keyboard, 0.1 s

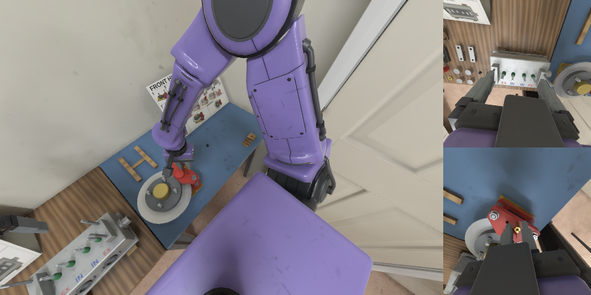R -145 529 267, 0 100 0, 100 0 5, 21. L -485 416 1, 0 100 0, 70 0 72, 94. Base. Head -46 56. Camera 660, 0 83 56, 100 0 0

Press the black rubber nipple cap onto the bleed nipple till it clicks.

R> d4 r3 w11 q1
